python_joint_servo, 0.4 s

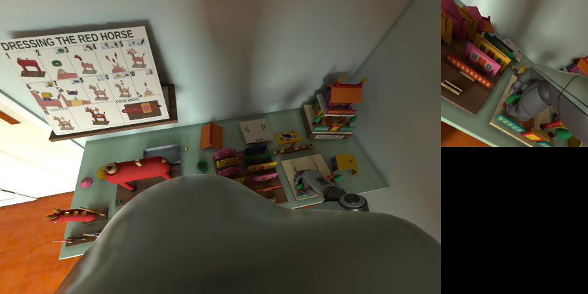R joints 95 12 99 43 -103 -74, 186 -453 68, 9 -2 -100, 99 -13 9, 21, tips 19 37 148, 31 76 150, 9 77 150, -14 51 68. Torso joints 605. Base. Head -19 60. Camera 92 -22 840, 47 -16 -87, -33 -95 0
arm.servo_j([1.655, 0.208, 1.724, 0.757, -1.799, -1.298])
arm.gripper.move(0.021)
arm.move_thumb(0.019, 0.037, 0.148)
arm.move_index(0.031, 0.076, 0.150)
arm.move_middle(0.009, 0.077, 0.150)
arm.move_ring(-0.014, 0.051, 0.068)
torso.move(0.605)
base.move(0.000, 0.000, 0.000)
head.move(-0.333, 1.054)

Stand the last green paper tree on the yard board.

arm.servo_j([1.655, 0.208, 1.726, 0.757, -1.801, -1.296])
arm.gripper.move(0.020)
arm.move_thumb(0.019, 0.035, 0.148)
arm.move_index(0.031, 0.077, 0.149)
arm.move_ring(-0.014, 0.051, 0.067)
